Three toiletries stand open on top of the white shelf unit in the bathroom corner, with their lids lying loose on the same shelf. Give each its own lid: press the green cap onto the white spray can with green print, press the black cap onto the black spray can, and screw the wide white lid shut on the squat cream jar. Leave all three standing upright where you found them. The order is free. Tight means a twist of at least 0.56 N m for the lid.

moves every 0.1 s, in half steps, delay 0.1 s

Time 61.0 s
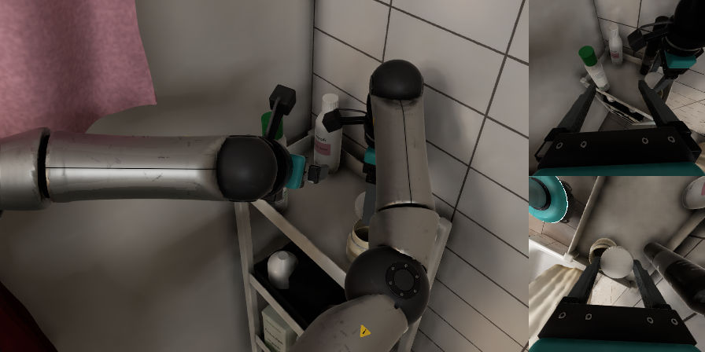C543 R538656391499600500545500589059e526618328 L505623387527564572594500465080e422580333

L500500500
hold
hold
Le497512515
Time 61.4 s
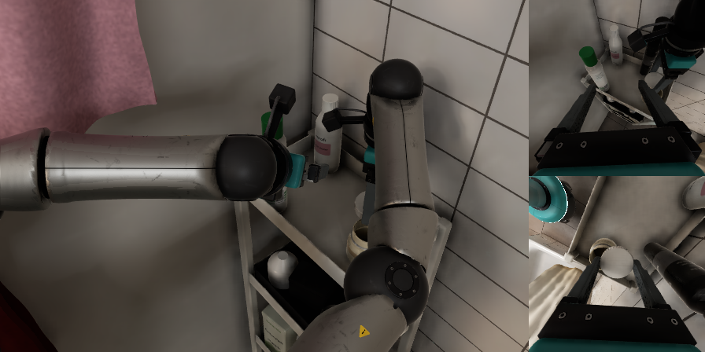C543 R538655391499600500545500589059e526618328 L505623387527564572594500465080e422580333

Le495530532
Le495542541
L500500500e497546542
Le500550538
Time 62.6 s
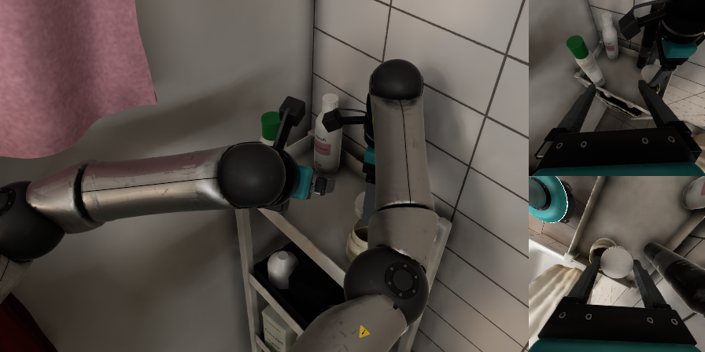C543 R538655391499600500545500589059e526618328 L508632383527570566592500461080e427606347

L521560475489514506500
L523558479495516503500
L526558481498518501500
L531556486503520496500
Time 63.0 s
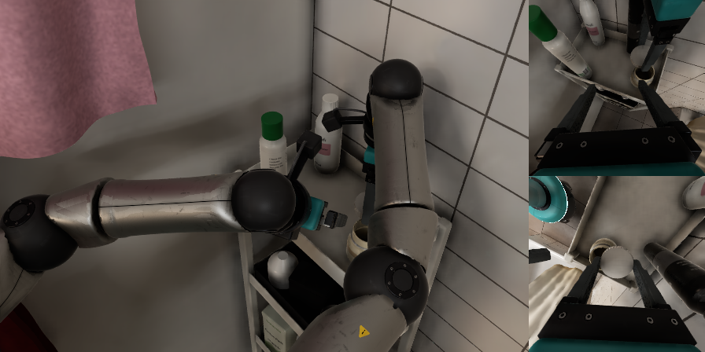C543 R538655391499600500545500589059e526618328 L513644379532574559587501451080e428613348

L536552490510520493500
L536544492517518489500
L536536495519516485500
R503500496 L531526495521512484500
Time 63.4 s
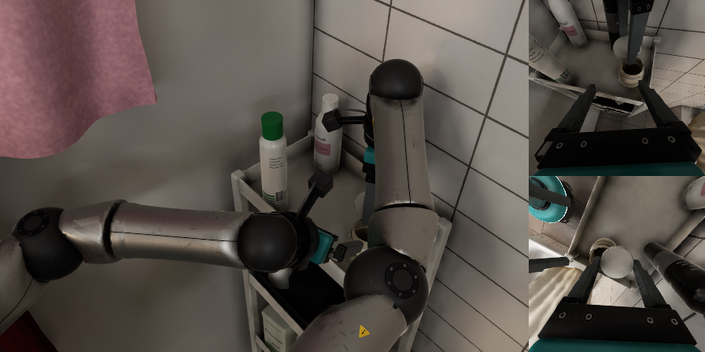C543 R538655391499600500545500589059e526618328 L521654377546565561580500440080e427620350

R506498490499498498500 L528518492522508482500e497530504
R507498487499484498500e511494487 L526512486522506482500e501532502
R505498493499462498500 L521510484522506482500
R502498499500438500500 L515506485520504483500
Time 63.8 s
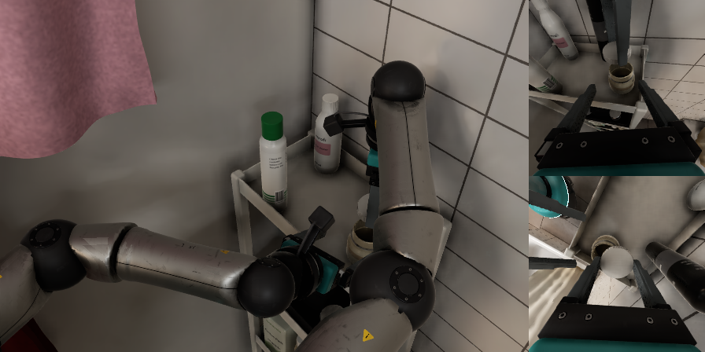C543 R540655389500600500533500594059e527617326 L526657375556548567577500436080e427626350

R500502500500416500500 L510504488516502487500
R500500500500404500500 L507502492510502493500
R500500500500402500500
R498500501500402500500 L500500500502500499500
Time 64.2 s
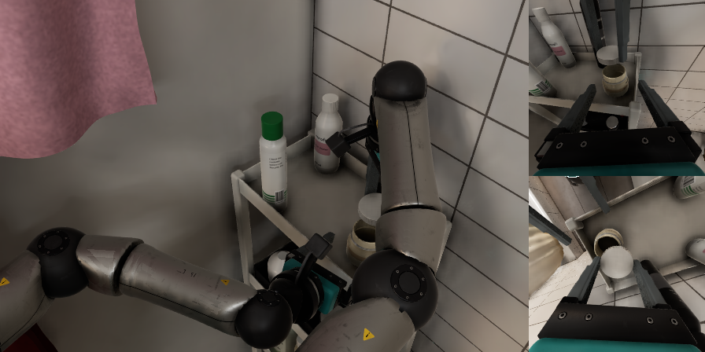C543 R540655389500600500467500595059e527617326 L528658373560538570576500435080e427628350

R500500500500400500500
R500500500502408499500
R500500500502424499500
R500500500500450500500
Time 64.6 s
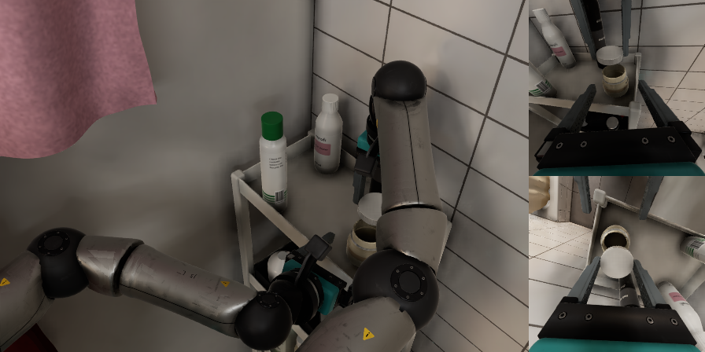C543 R539655389500600500420500560059e528616326 L528658373560538570576501435080e427629350

R502500499500476500500
hold
hold
hold
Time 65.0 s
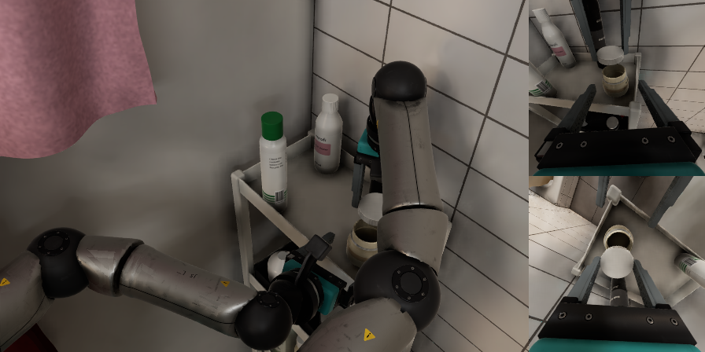C543 R540655389500600500411500545059e528616325 L528658373560538570576501435080e427628350

hold
L506508515499508498497
L513518529501514497500
L515524537502518499500
L520526533502518499500
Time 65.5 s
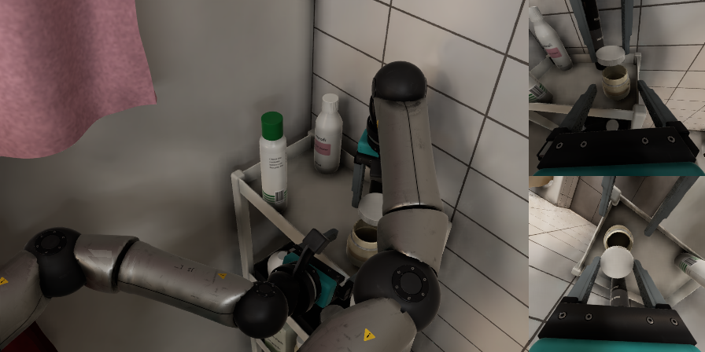C543 R540655389500600500411500546059e528616325 L530661378566537565570500429077e425630352

L522524529503516496500
L524522524503516496500
L522520520502514499500
L520516517500512500500
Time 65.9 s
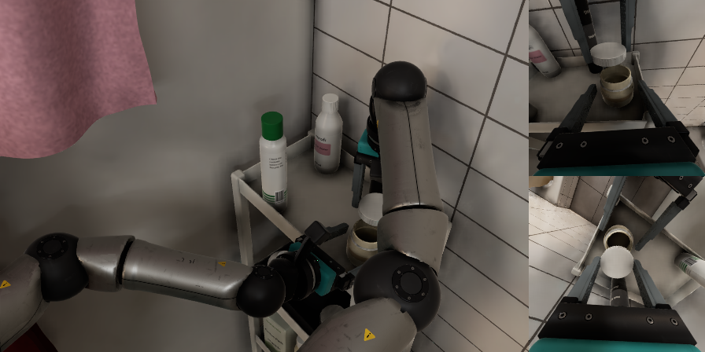C543 R540655389500600500411500546059e528616325 L534665383573535559563500422077e424633352

L514510509
hold
hold
L498500501500500500460
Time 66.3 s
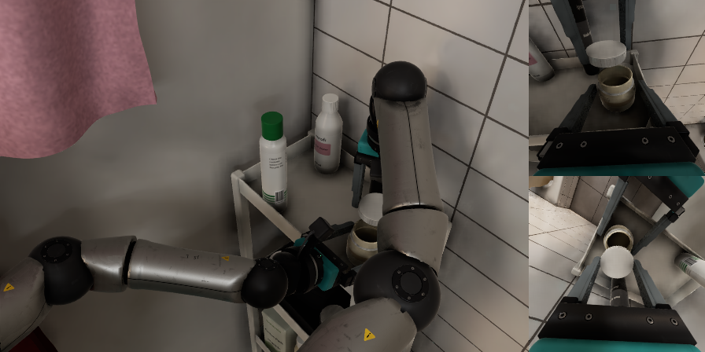C543 R540655389500600500411500546059e528616325 L537667385575535555559500419077e425634351

L498500501500500500460
L500500500502500499460
L500500500500500500460
L500500500500500500490
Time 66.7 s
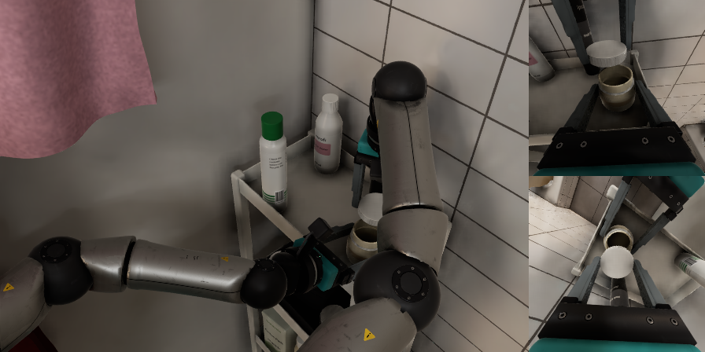C543 R540655389500600500411500546059e528616325 L536667385576535556559500419067e425634351

L500500500500500500490
L500500500500500500490
hold
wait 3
R492504486
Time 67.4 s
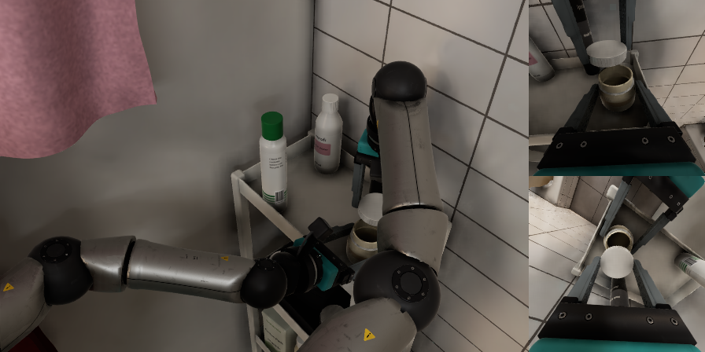C543 R540655389500600500411500546059e528616325 L536667385575535555559500419067e425634351

R485506472e531500468
R483506468e530498463
R487506475498500501500e519498476
R492510486e510502485
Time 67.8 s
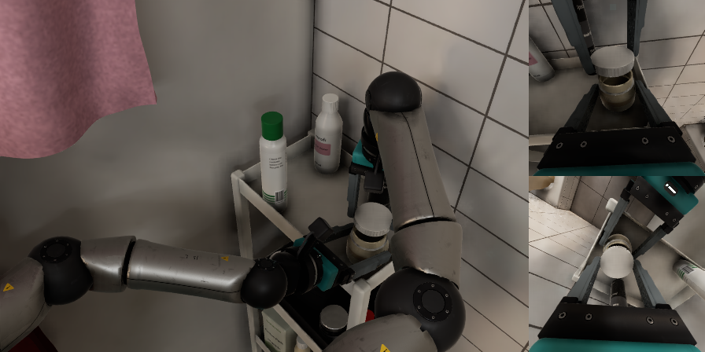C543 R537656383501600500411500546059e533617319 L536667385575535555559500419067e425634351

R497514495e505500493
R500516500
R500518500
R500522500
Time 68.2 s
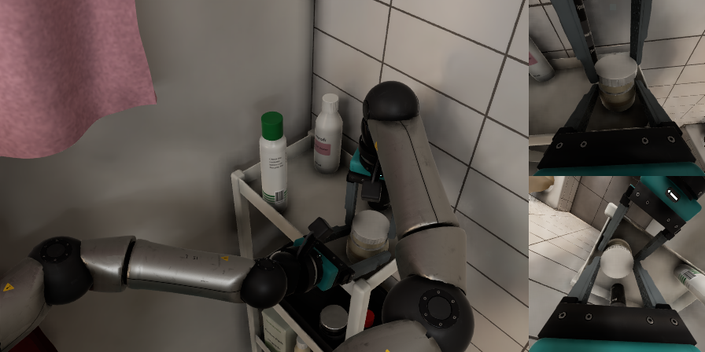C543 R536660383500600500411500546059e534618318 L536667385575535555559500419067e425634351

R500520500
R500520500
hold
hold
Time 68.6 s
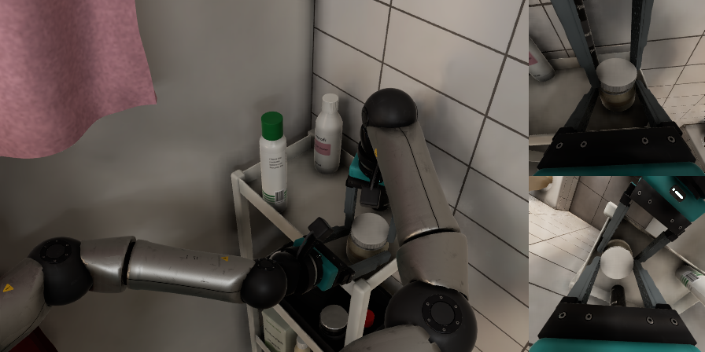C543 R536661383500600501411500546060e535618317 L536667385575535556559500419067e425634351

R500514500498526501500
R500512500500556500500
R500512500500582500500
R502512499498598501500 L500500500
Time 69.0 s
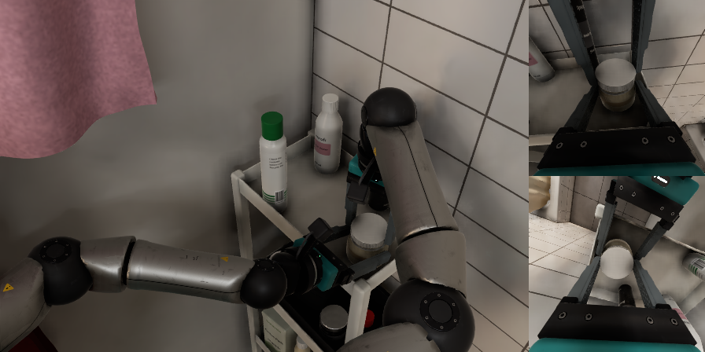C543 R536661383501600500432500574060e535618317 L536667385576535556559501419067e425634351

R500512500499606503500
R502510499500608500500
R502508499500608500500
R502508499499608498500
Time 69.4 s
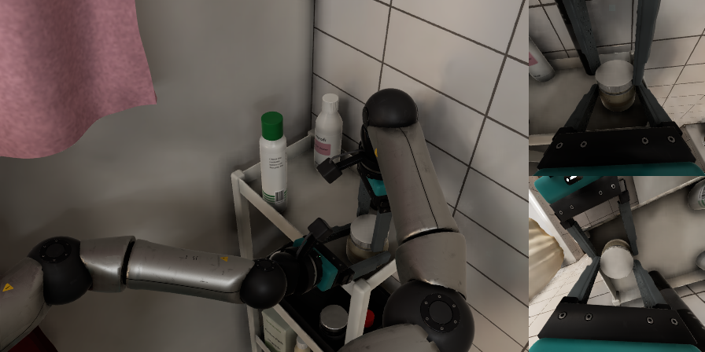C543 R536661383500600500493500600059e535619317 L536667385576535555559500419067e425634351

R502508499499608498500
R502508499497608499500
R502506499498608501500
R501506497497608499500
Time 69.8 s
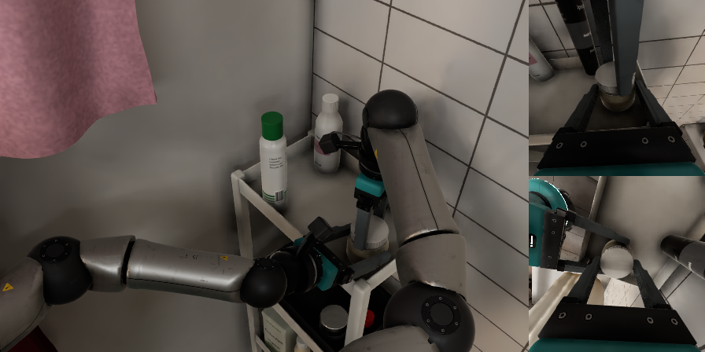C543 R536662383500600501573500569059e535619317 L537667385576535555559500419067e425634351

R501506497497608499500
R501506497497608499500e500496500
R501506497498608501500
R501504497498610501500
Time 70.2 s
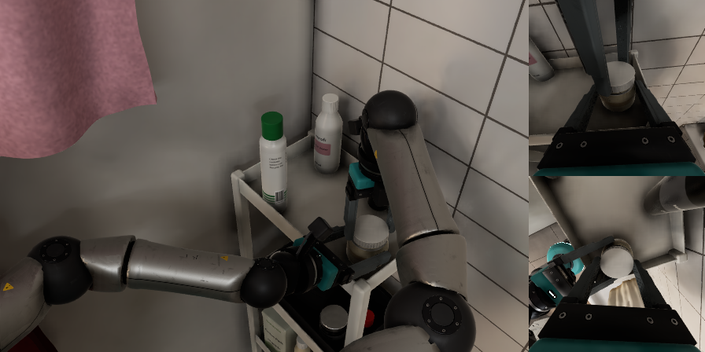C543 R536662383500600501600500497059e535619317 L536667385576535555559500419067e425634351

R501504497496608500500
R499504498496608500500
R499504498497608499500
R501504497498608501500
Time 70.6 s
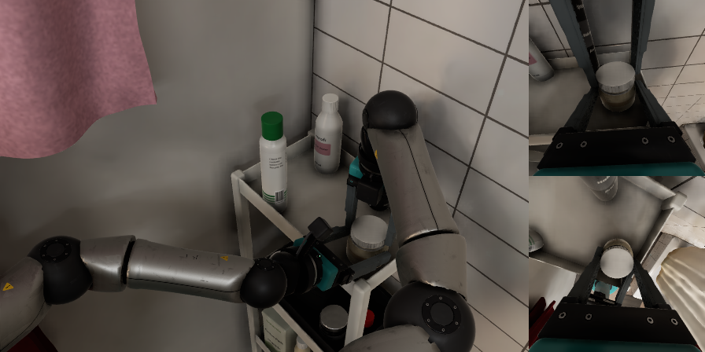C543 R536662383500600501568500426059e535619317 L536667385576535555559500419067e425634351

R501502497498606501500
R501502497497606499500
R499502498497606499500
R501502497498604501500
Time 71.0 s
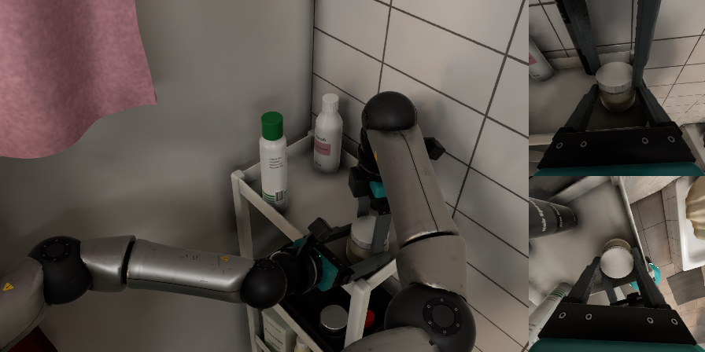C543 R536662383501600501496501400059e535620317 L536667384576535555559500419067e425634351

R501502497496592502500
R501502497496570502500
R499502498498540501500
hold
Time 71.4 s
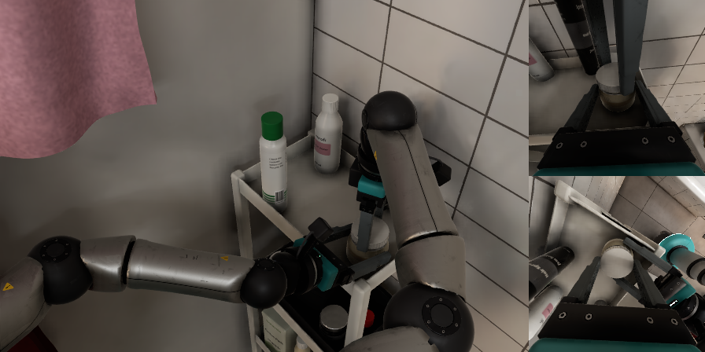C543 R536662383501600501447501415059e535620317 L536667384576535555559500419067e425634351

hold
hold
R499506498
R499510498498506501500
R499512498498534501500e502498495
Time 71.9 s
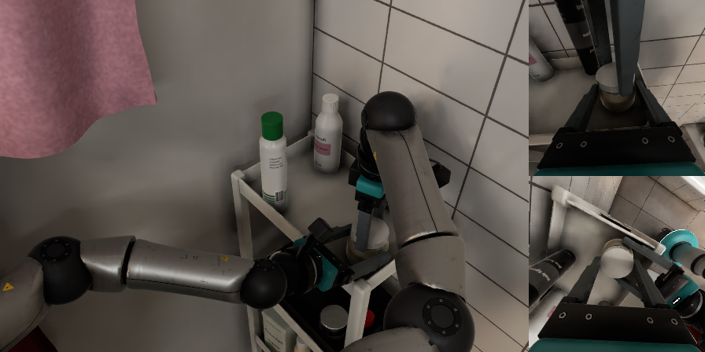C543 R536662383501600501445501416059e535620317 L536667384576535555559500419067e425634351

R499512498496560502500
R499510498497546504500
R499510498499518503500
hold
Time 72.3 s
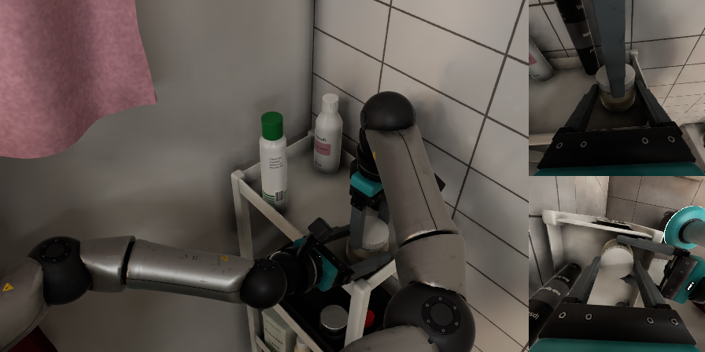C543 R536662383501600501423501436059e535619317 L536667384576535555559500419067e425634351

hold
R499510498496534502500
R499510498497564504500
R499510498499550503500
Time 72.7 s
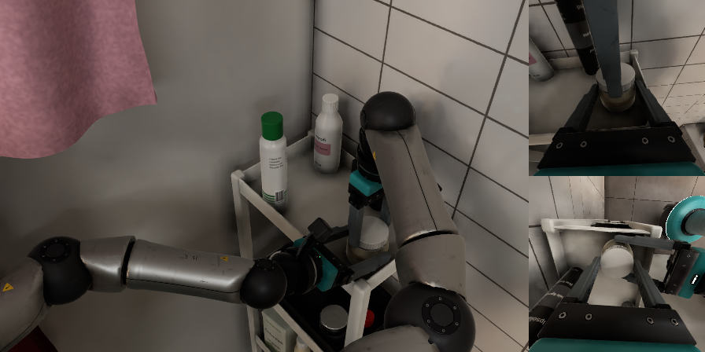C543 R536662383501600501411501455059e535619317 L536667384576535555559500419067e425634351

hold
hold
hold
R499510498497510504500
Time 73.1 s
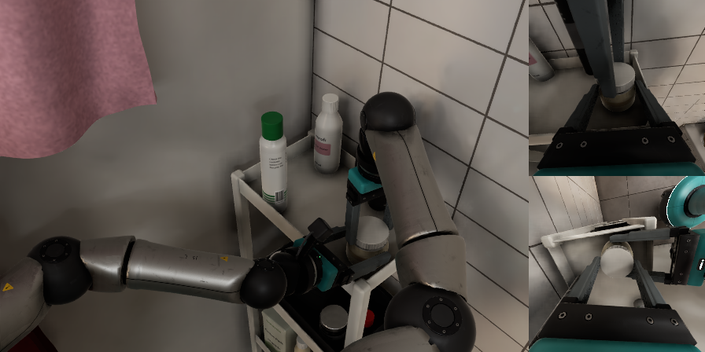C543 R536662383501600501407501463059e535620317 L536667384576535555559500419067e425634351

R499510498497518504500
R499510498498514501500
hold
hold
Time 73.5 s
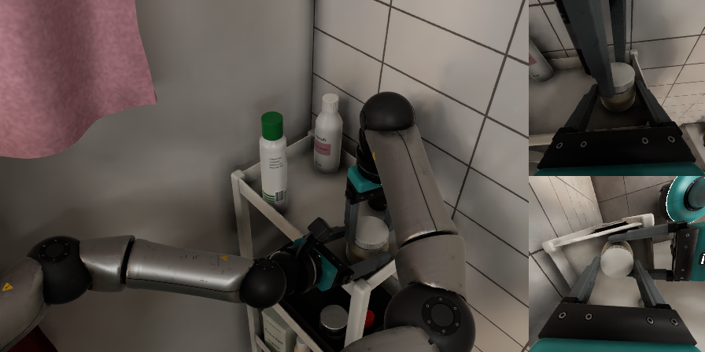C543 R536662383502600501404502471059e535620317 L536667384576535555558500419067e425634351

R501506497497500504500
R501502497497500504510
hold
hold
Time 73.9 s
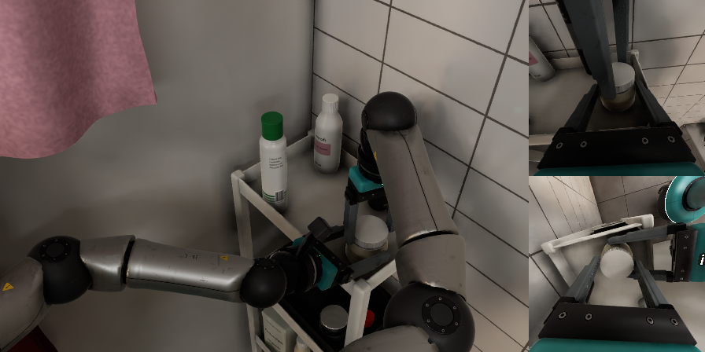C543 R536663383500600500404500471069e535620317 L536667385575535556559500419067e425634351

hold
R498500501500494500500
R498500501500476500500
R498500501502452499500
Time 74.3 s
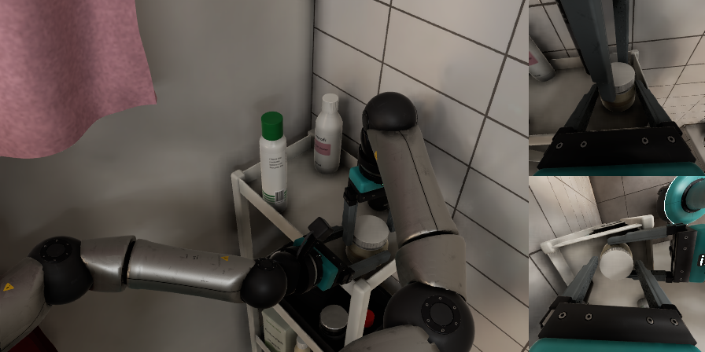C543 R536663383500600499407500464069e535620317 L536667385575535556559500419067e425634351

R500498500502428499500
R502498499500416500500
R500500500500424500500
R498500501500438500500
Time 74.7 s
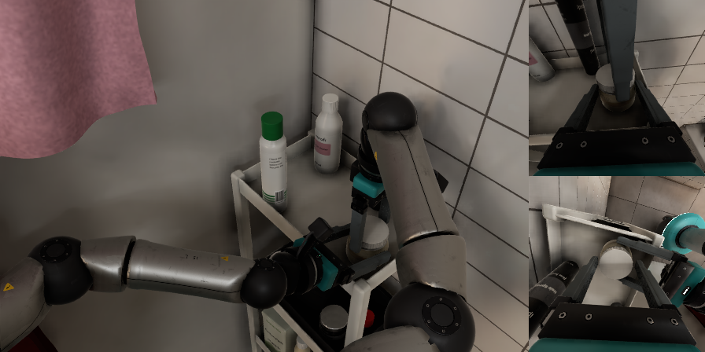C543 R536663383500600500435500424069e535620317 L536667385575535556559500419067e425634351

R500500500500464500500
hold
hold
R500500500500500500460
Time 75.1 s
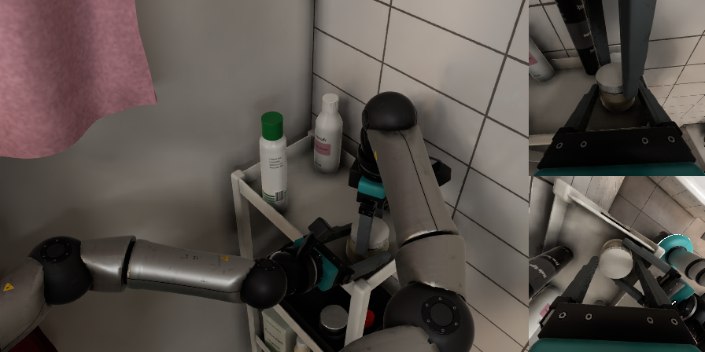C543 R536663383500600500453500412069e535620317 L536667385575535556559500419067e425634351

R500500500500500500460
R500500500500500500460
R499500498500500500460
R499502498500500500490
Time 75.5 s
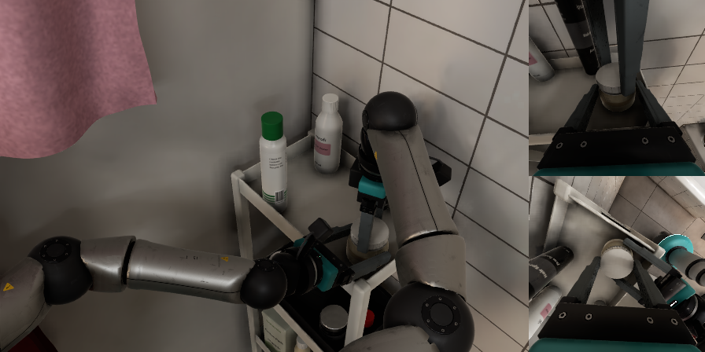C543 R536663383500600500453500412060e535620317 L536667384575535555559500419067e425634351

R499504498500500500490
R499508498500502500490
R500508500498514501500
R500508500498526501500
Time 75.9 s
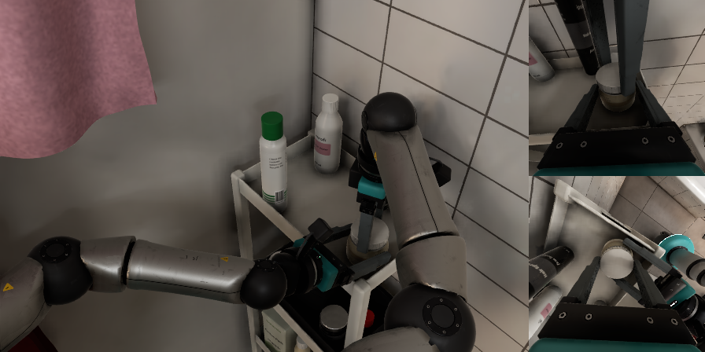C543 R536663383500600500450500413060e535620317 L536667384576535555559500419067e425634351

hold
R499508498500510500500
hold
hold
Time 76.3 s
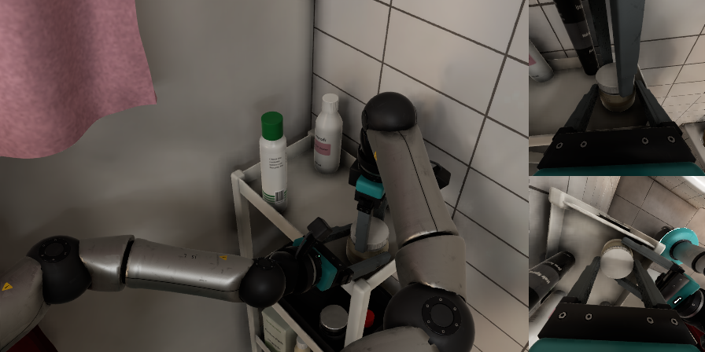C543 R536663383500600500444500417060e535620317 L536667384576535554558500418067e424634351

R500508500498512501500
R500508500498518501500
R500508500500516500500
hold
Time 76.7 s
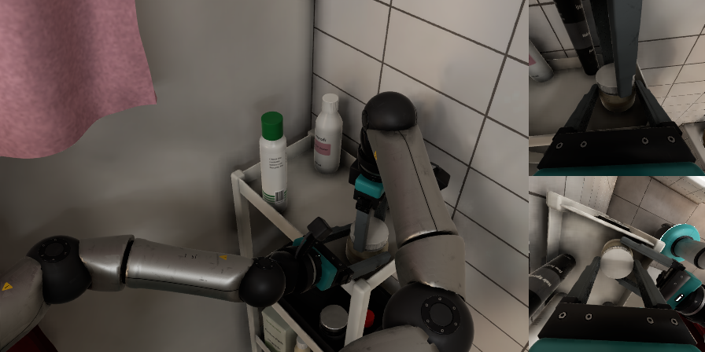C543 R536663383500600500439500421060e535620317 L536667384576535554558500418067e424634351

hold
R502508499500512500500
R502508499500518500500
R500508500500516500500
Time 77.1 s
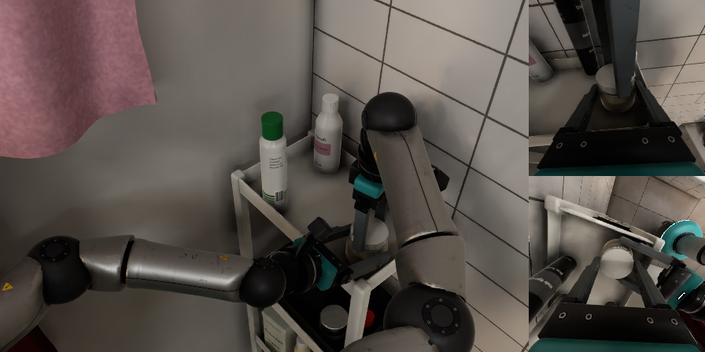C543 R536663383500600500435500424060e535620317 L536667384576535554558500419066e425634351

hold
hold
R501508502500512500500
R501508502500518500500
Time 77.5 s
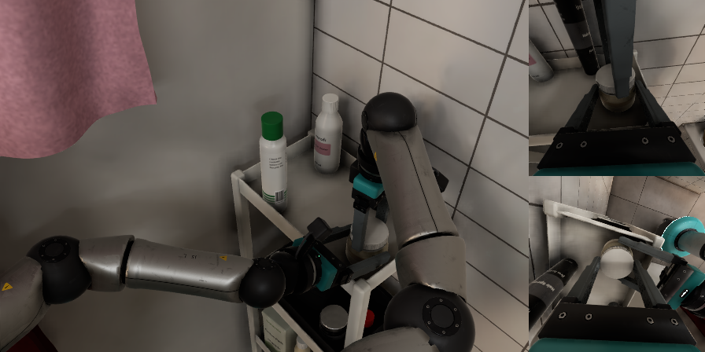C543 R536663383500600500431500427060e535620317 L536667384576535554558500419065e424634352

hold
hold
R500506500500504500500
R500502500500502500512 L499500503502496499511
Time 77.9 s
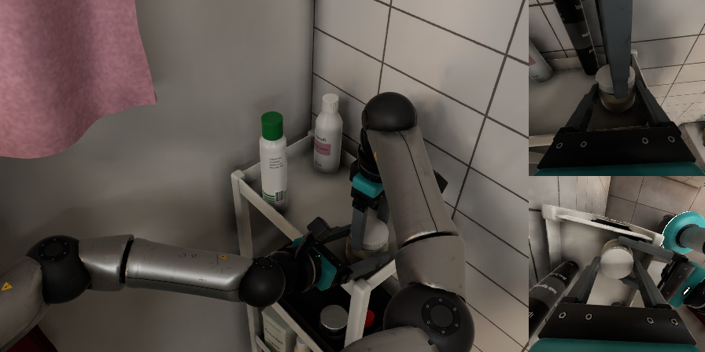C543 R536663383500600500429500430060e535620317 L536667384576535554558500418065e424634352

hold
R500502500500502500500
R502500499
R503496501 L501498497498498501500
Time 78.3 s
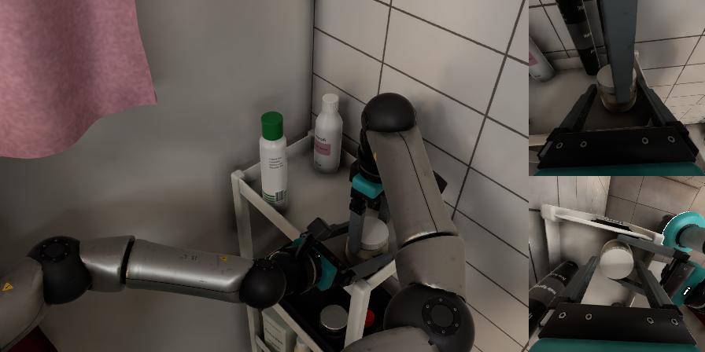C543 R536663383500600500429500430072e535620317 L536667385576534555559500419076e425635351

R501476502 L491490491498494501500
R501456502504500498500 L478482484498488501500
R509440504512500493500 L471478479498486501500
R518438509521500489500 L473474474499484503500
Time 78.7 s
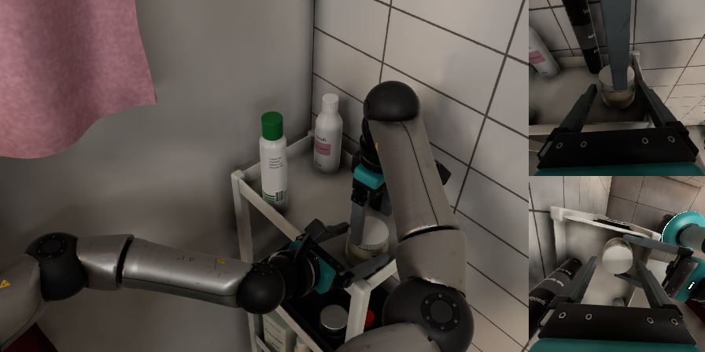C543 R536657383501600502428502430072e534618318 L533664382572536559564500423076e424633352

R518448509521500489500 L471468468499482503500
R513464507516500492500 L471466463498480501500
R505482504 L476470467498484501500
R503494501 L484478474499488503500
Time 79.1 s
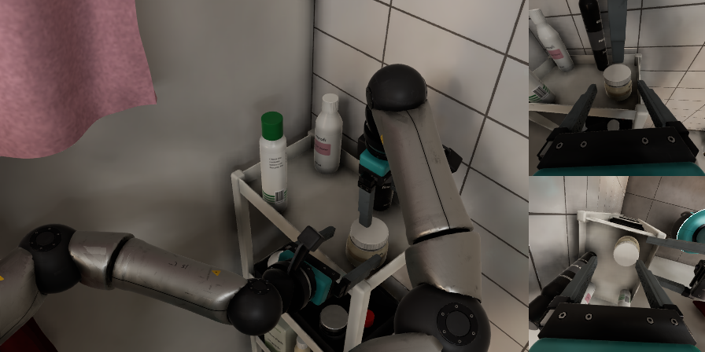C543 R540647385508599515429516431072e536615314 L526657375563537568574500432076e424628352

L492486486
L497496495500496500500
hold
hold
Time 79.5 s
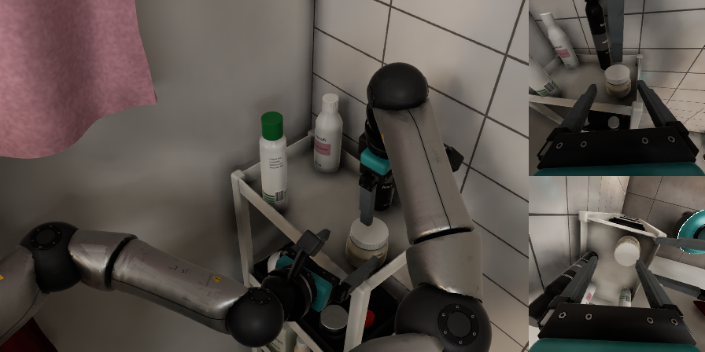C543 R540646385508599515429516431072e536615314 L525655373560538571576500435076e426627351

hold
hold
hold
hold
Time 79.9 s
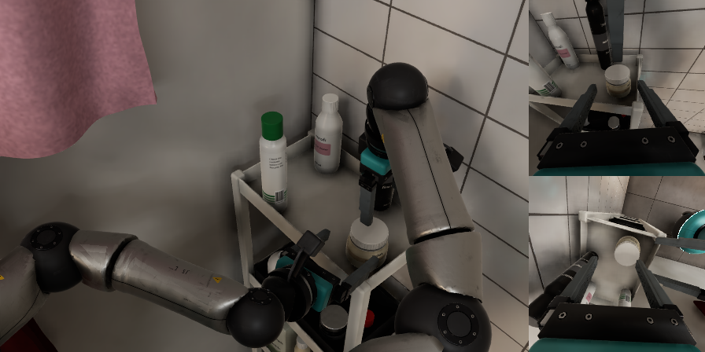C543 R540647385508599515429516431072e536615314 L525655373560538571576500435076e426627351

hold
hold
hold
hold
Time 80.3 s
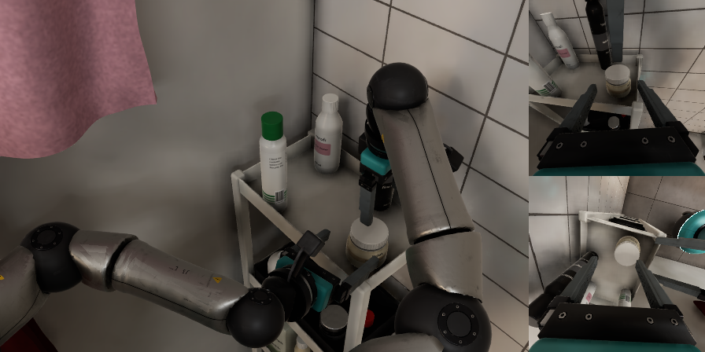C543 R540647385508599515429516431072e536615314 L525656373560538571576500435076e426627351

done
